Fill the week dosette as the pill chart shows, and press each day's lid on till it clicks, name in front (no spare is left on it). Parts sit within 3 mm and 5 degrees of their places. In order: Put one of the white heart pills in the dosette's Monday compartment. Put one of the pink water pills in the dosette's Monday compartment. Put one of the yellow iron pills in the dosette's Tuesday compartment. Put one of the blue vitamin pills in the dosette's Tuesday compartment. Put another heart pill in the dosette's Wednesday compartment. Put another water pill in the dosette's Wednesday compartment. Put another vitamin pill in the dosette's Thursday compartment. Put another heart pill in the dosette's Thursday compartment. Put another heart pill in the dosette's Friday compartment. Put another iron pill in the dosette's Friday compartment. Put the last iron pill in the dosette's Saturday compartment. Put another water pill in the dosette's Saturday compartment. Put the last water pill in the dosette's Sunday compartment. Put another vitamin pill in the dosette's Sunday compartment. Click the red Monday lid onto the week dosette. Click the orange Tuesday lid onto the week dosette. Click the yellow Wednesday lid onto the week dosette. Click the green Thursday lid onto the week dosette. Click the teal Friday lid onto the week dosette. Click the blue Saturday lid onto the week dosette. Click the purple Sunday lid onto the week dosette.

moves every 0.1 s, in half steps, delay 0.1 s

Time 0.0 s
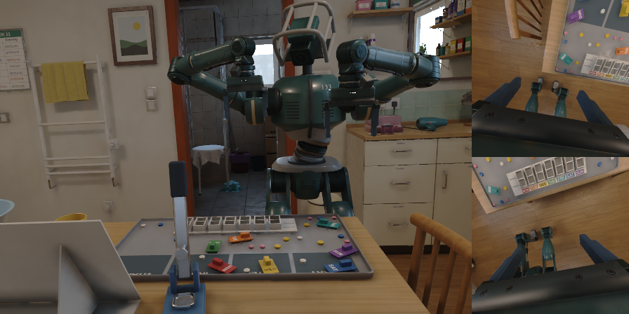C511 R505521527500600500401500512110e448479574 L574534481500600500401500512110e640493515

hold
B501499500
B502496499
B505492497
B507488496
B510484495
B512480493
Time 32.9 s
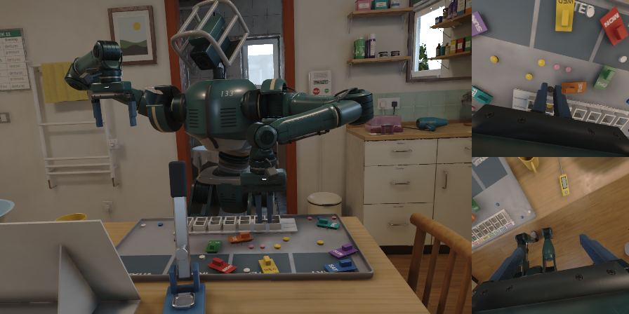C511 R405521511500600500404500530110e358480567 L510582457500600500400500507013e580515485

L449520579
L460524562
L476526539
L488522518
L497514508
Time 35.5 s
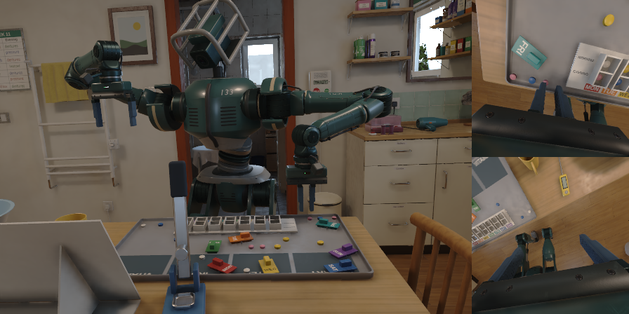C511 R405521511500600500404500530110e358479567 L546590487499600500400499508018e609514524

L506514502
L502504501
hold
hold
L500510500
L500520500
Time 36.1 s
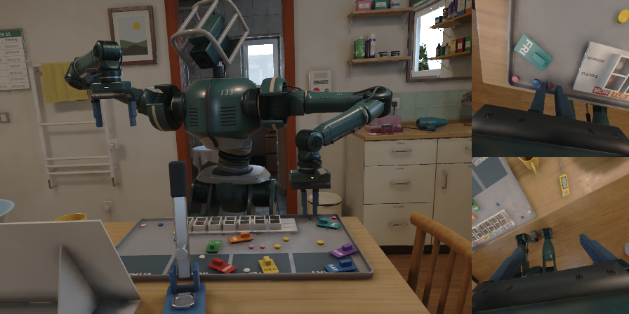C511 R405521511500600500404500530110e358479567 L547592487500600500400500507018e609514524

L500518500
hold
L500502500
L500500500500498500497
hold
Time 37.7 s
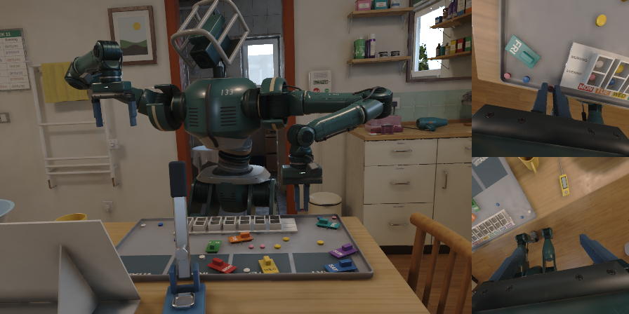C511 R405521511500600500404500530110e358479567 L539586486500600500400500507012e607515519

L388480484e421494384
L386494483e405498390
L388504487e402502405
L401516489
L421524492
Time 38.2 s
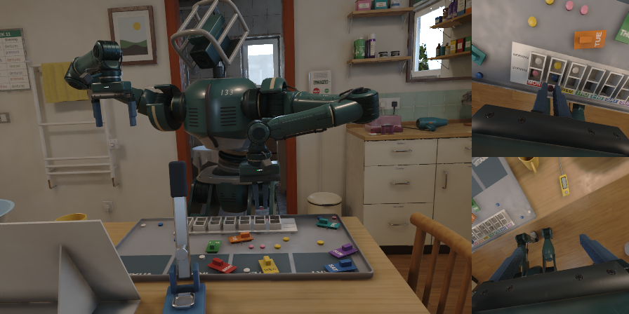C511 R405521511500600500404500530110e358479567 L507584482500600500400500507012e580515486

L451526494
L476522496
L493514500
hold
L500502500
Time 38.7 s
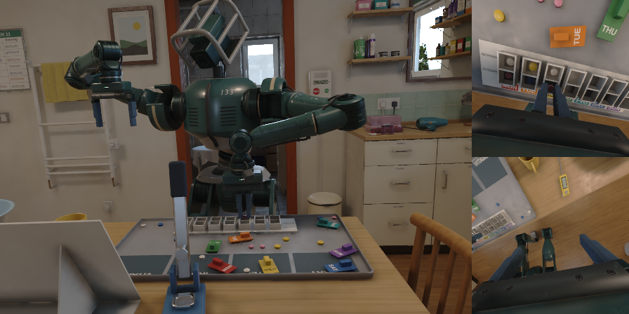C511 R405521511500600500404500530110e358479567 L499589481500600500400500507012e573518481

hold
L500500500500500500512
hold
hold
hold
hold
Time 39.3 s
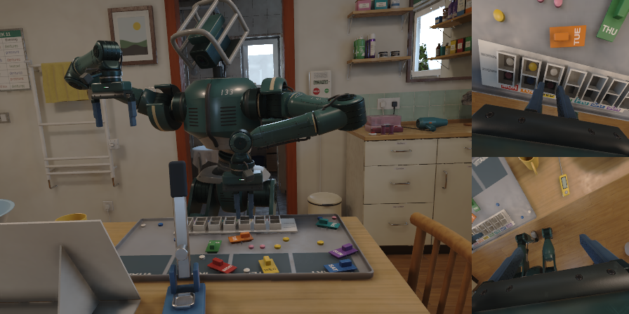C511 R405521511500600500404500530110e358479567 L499589481500600500400500507024e573518481

hold
L486484493
L464468485500498500500
L435468475500496500500
L410478466500494500500
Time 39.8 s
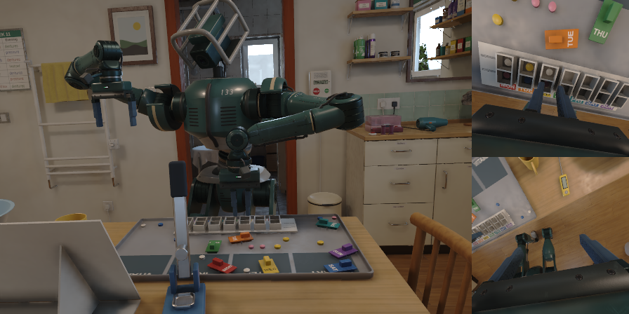C511 R405521511500600500404500530110e358479567 L494584479500600500400500506024e566516478

L396488461500492500500
L393498459500492500500
L391510458499492502500
L394520460499492502500
L411530467499492502500
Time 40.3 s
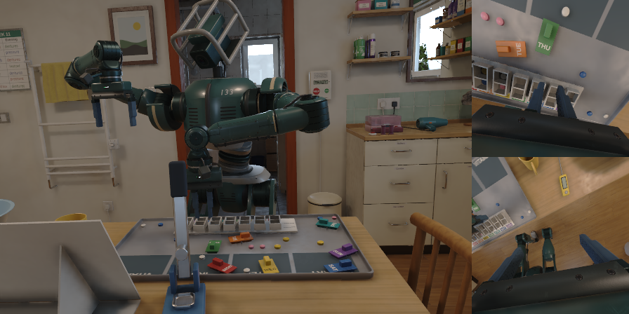C511 R405521511500600500404500530110e358479567 L466584468500600501400500498024e538519472

L433538474499494502500
L461538483499496502500
L484530492
L497516498
hold
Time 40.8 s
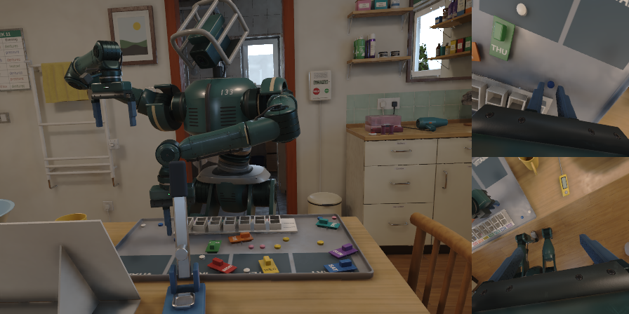C511 R405521511500600500404500530110e358479567 L453592463500600501400500494024e527523473

hold
hold
L500510500
L500518500498500499497
L500516500
L500506500500500500497
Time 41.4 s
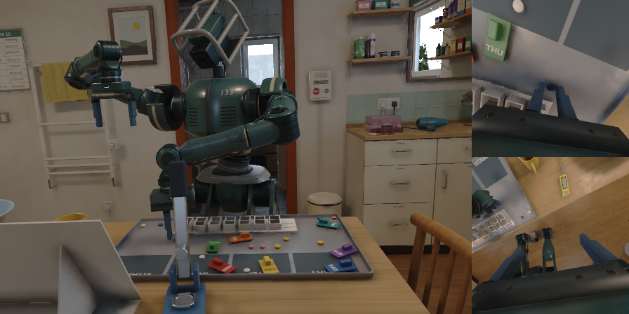C511 R405522511500600500404500530110e358479567 L453595463500600500400500494021e527524473

L500502500
hold
L500500500500500500497
hold
L500500500500500500497
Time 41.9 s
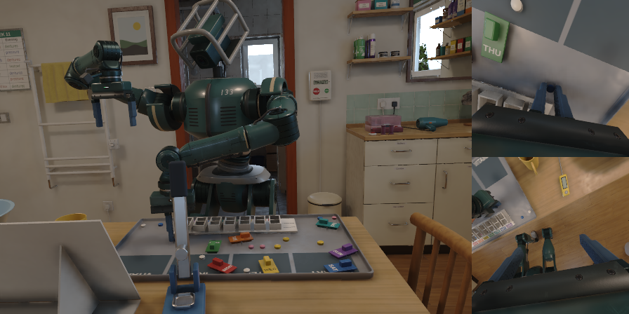C511 R405521511500600500404500530110e358479567 L453595463500600500400500494016e527525473

hold
hold
hold
L509476504500500500497
L524454507
L555446515e559464492
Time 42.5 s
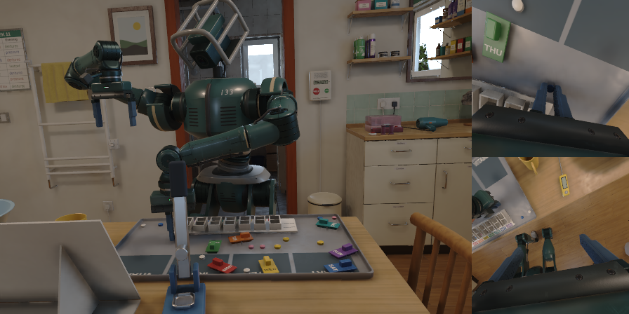C511 R405522511500600500404500530110e358479567 L454593463500600500400500494014e528524473

L584454526e588464495
L606470533
L611488536
L600508534
L581522526
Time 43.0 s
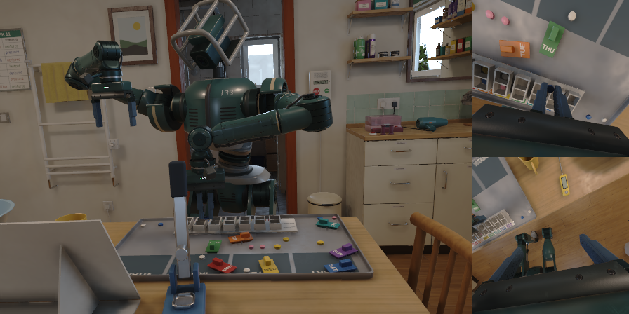C511 R405521511500600500404500530110e358480567 L476583470499600499400499494014e551517473

L552528516
L523524508
L508516503
hold
hold
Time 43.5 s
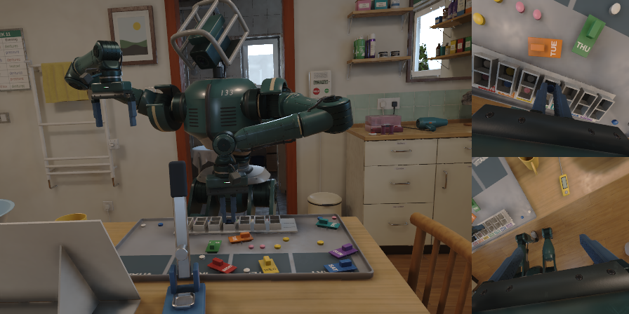C511 R405522511500600500404500530110e358480567 L488589474500600500400500494014e563519477

hold
L500500500500500500510
hold
hold
hold
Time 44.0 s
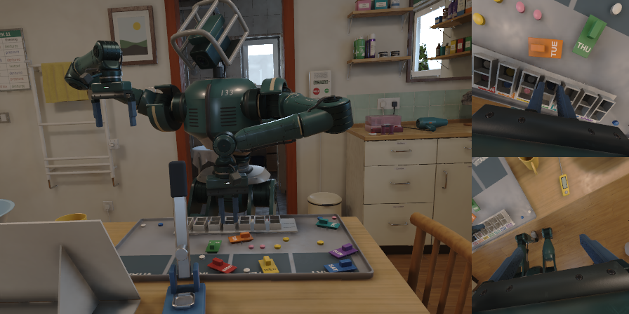C511 R405521511500600500404500530110e358480567 L489589474500600500400500494024e563519477

hold
hold
L493484488
L487470472
L478468447
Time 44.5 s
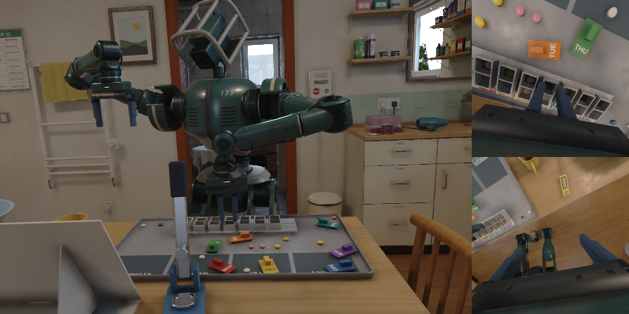C511 R405521511500600500404500530110e358480567 L487586471500600500400500494024e562517476

L468478425
L462490414
L461498408
L461510408
L463520412
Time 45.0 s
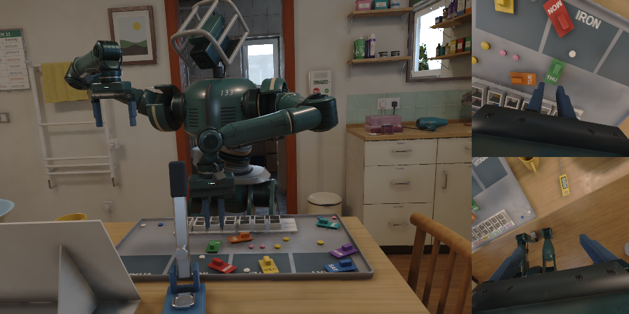C511 R405521511500600500404500530110e358480567 L478583449500600501400500494024e549517473

L470532427
L477538445
L485534468
L495526487
L501514496
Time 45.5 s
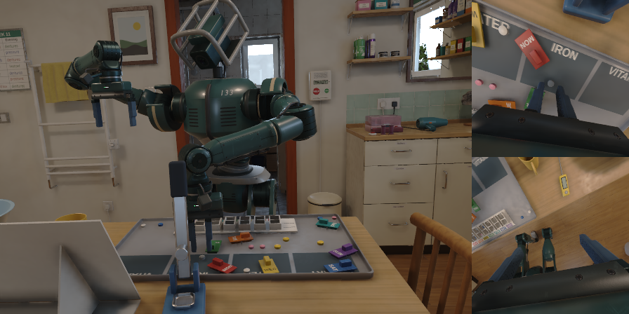C511 R405521511500600500404500530110e358480567 L473592436499600500400500494024e538522472

L500506500
L500502500500498500500
hold
L500502500
L499508502
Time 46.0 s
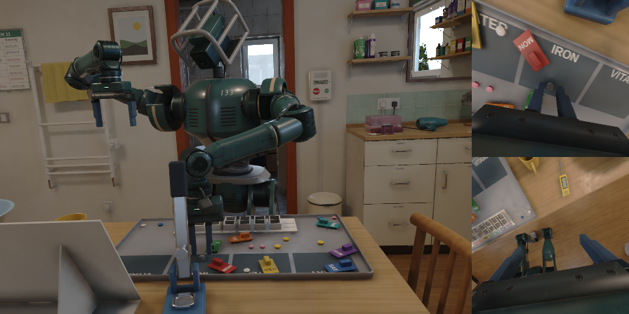C511 R405521511500600500404500530110e358480567 L473592436499600500400499493024e537523472

L499516502500500500497
L500514500
L500508500
L500502500500500500497
hold
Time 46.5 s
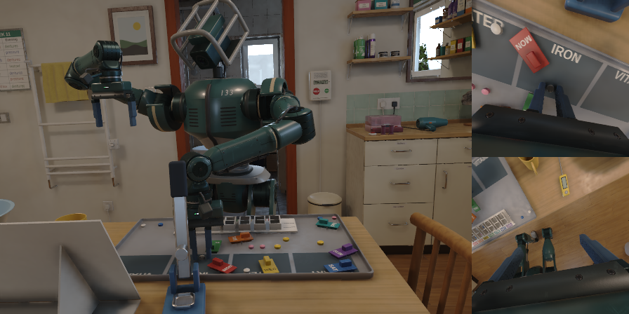C511 R405521511500600500404500530110e358480567 L473595436499600500400499493018e537524472

L500500500500500500497
hold
L500500500500500500497
hold
L500500500500500500497
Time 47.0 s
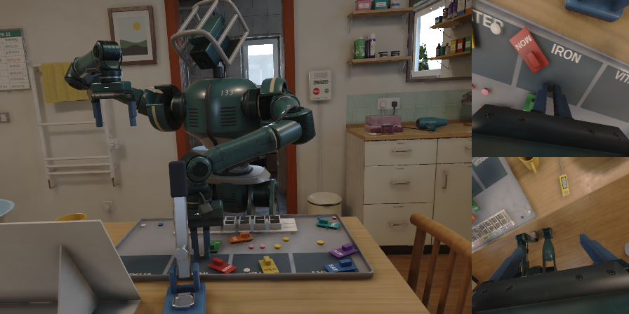C511 R405521511500600500404500530110e358480567 L473595436499600500400500493013e537524472

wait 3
L503476507
L508452520e524468497
L518442548
L529450578
L536464600
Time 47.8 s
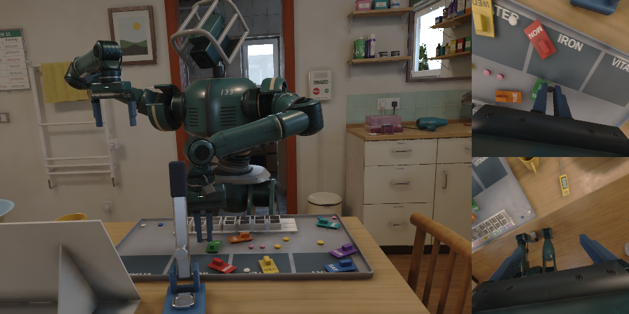C511 R405522511500600500404500530110e358479567 L476584446499600500400499494013e546517472

L541480610
L544496614
L541508610
L534522596
L528530577e523512508
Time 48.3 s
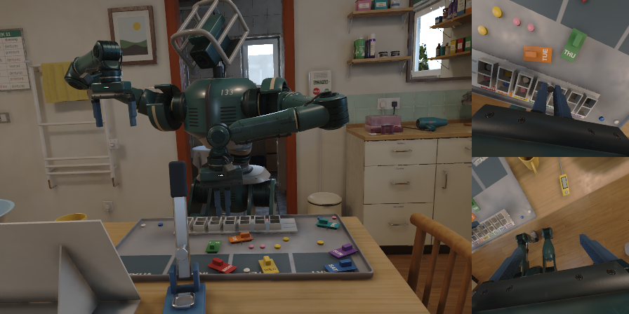C511 R405521511500600500404500530110e358479567 L486583473499600499400499494013e560516475

L518530548e514508505
L509524523
L503514509
hold
hold
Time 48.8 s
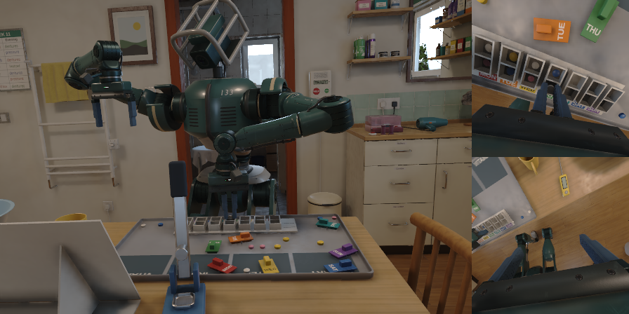C511 R405521511500600500404500530110e358479567 L489589482500600500400500494013e563519477

hold
L498500499500500500511
hold
L500500500
hold
hold
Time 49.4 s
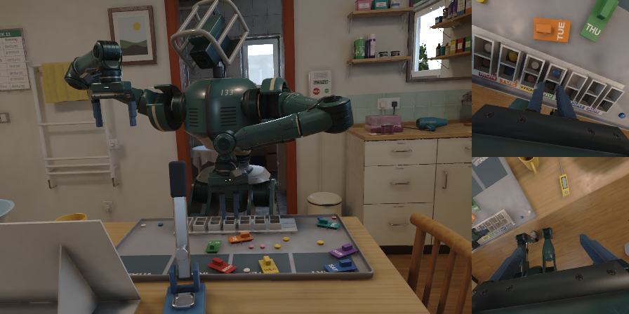C511 R405521511500600500404500530110e358479567 L489589482500600500400500493024e563519477

hold
L500500500500512500476
L500500500500522500500
L500500500500518500500
L499498502500512500500
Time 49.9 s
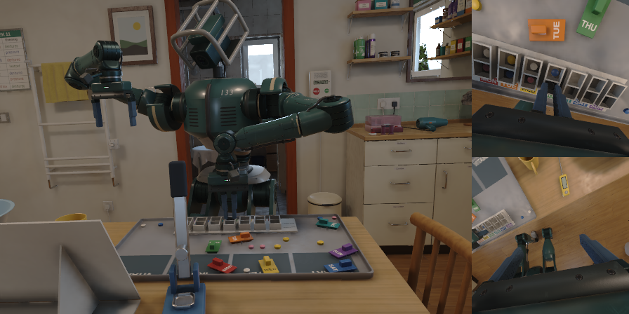C511 R405521511500600500404500530110e358479567 L489589482500600500400500503008e563519477

hold
L500500500
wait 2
L500504500
L500506500
L500514500
